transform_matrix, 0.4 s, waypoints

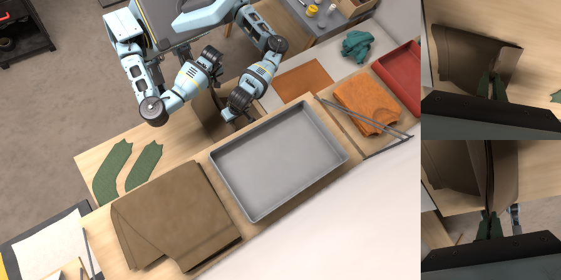R 336 -2 894, -1 5 -100, 0 -100 -5, 5. L 541 -12 896, 0 4 -100, -1 -100 -4, 10. Base. Camera 858 -461 1988, -24 27 -93, 54 84 10
right matrix: 1.000 -0.004 -0.005 0.336 -0.004 -0.999 0.047 -0.002 -0.006 -0.047 -0.999 0.894; gripper: 0.005
left matrix: 1.000 -0.007 -0.003 0.541 -0.007 -0.999 0.035 -0.012 -0.004 -0.035 -0.999 0.896; gripper: 0.010
base: 0.000 0.000 0.000

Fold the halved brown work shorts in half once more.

right matrix: 1.000 -0.004 -0.006 0.336 -0.003 -0.999 0.047 -0.002 -0.006 -0.047 -0.999 0.894; gripper: 0.003
left matrix: 1.000 -0.007 -0.004 0.541 -0.007 -0.999 0.036 -0.012 -0.004 -0.036 -0.999 0.896; gripper: 0.002
base: 0.000 0.047 0.000
